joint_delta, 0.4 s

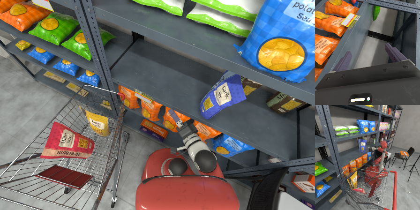R joints -12 -61 0 123 -10 42 74, 255 18 985, 97 8 -25, 18 45 88, 99. Torso joints 189. Camera 43 245 1594, 42 -24 -87, -33 -94 10

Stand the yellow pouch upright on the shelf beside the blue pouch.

R544598573528646426666496
